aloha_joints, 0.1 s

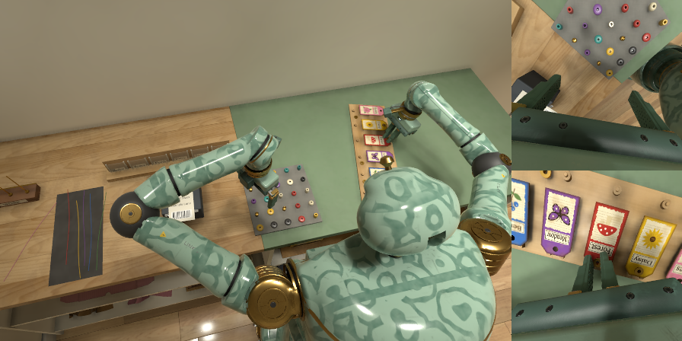R joints 82 50 -61 79 124 -119 -36, 582 -339 38, -5 17 -98, 98 21 -1, 13. L joints 132 53 -98 129 -104 110 -20, 400 202 184, 0 -1 -100, -86 -50 0, 110. Torso joints 204. Base. Camera 16 305 964, 49 -13 -86, -21 -98 2
[2.311, 0.926, -1.706, 2.252, -1.810, 1.927, -0.358, 1.00, 1.429, 0.877, -1.057, 1.383, 2.164, -2.082, -0.636, 0.12, 0.204, 0.000, 0.000, 0.000]

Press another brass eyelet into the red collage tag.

[2.311, 0.926, -1.707, 2.251, -1.810, 1.927, -0.358, 1.00, 1.418, 0.876, -1.054, 1.382, 2.151, -2.070, -0.646, 0.06, 0.204, 0.000, 0.000, 0.000]
